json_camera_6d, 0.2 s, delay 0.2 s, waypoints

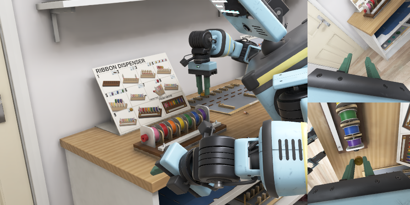R 202 -45 1459, 10 96 27, -68 -14 72, 25. L 24 163 790, -42 31 85, 76 63 14, 40. Base. Camera 523, -8 -96 -28
{"right": {"position": [0.202, -0.045, 1.459], "rotation": [-0.729, 0.254, -0.636, -0.678, -0.137, 0.722], "gripper": 0.025}, "left": {"position": [0.024, 0.163, 0.790], "rotation": [0.490, -0.712, 0.503, 0.765, 0.628, 0.143], "gripper": 0.040}, "base": [0.000, 0.000, 0.000]}

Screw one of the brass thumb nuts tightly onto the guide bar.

{"right": {"position": [0.162, -0.016, 1.373], "rotation": [-0.722, 0.247, -0.646, -0.686, -0.144, 0.713], "gripper": 0.012}, "left": {"position": [0.024, 0.164, 0.790], "rotation": [0.485, -0.717, 0.501, 0.771, 0.621, 0.142], "gripper": 0.040}, "base": [0.000, 0.000, 0.000]}
